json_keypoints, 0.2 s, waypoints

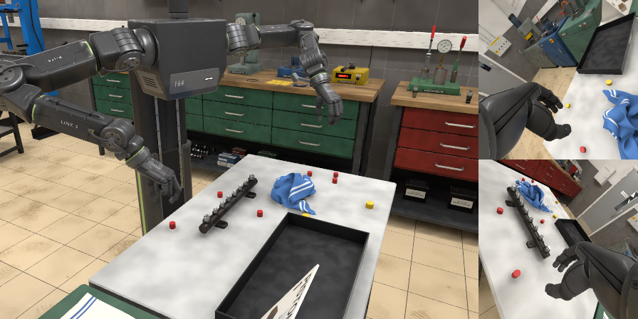R 322 -267 126, 0 -1 -100, 71 71 -1, 30, tips 13 18 104, 20 61 105, 5 60 105, -9 34 55, -18 33 50. L 436 281 250, 0 0 -100, -98 21 0, 30, tips 13 -18 104, 18 -61 105, 4 -61 105, -10 -61 102, -23 -62 92. Base. Camera 1074 -710 603, -66 63 -40, 69 73 1
{"right": {"points": [321.9, -266.1, 246.4, 304.4, -284.9, 126.5, 339.8, -249.5, 126.3], "thumb": [12.8, 17.9, 104.4], "index": [19.6, 60.7, 105.4], "middle": [5.3, 60.5, 105.2], "ring": [-8.7, 33.6, 55.5], "little": [-18.2, 32.8, 50.4]}, "left": {"points": [435.4, 281.5, 369.9, 411.3, 286.2, 249.8, 460.2, 275.7, 250.0], "thumb": [12.7, -18.0, 104.3], "index": [17.6, -60.6, 105.3], "middle": [3.5, -60.8, 104.9], "ring": [-10.4, -61.4, 102.2], "little": [-23.1, -62.3, 91.9]}, "base": [0.0, 0.0, 0.000]}

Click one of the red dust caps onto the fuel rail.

{"right": {"points": [289.8, -228.8, 196.4, 274.7, -249.9, 76.5, 303.8, -208.4, 76.3], "thumb": [12.8, 18.1, 104.5], "index": [19.6, 60.2, 105.6], "middle": [5.3, 60.3, 105.1], "ring": [-8.7, 33.7, 55.0], "little": [-17.8, 33.0, 50.7]}, "left": {"points": [406.2, 350.9, 299.9, 381.0, 357.3, 180.0, 430.2, 344.5, 179.8], "thumb": [12.6, -18.0, 103.9], "index": [17.6, -60.8, 105.6], "middle": [3.5, -60.8, 105.0], "ring": [-10.4, -61.3, 102.3]}, "base": [0.1, 0.2, -0.001]}
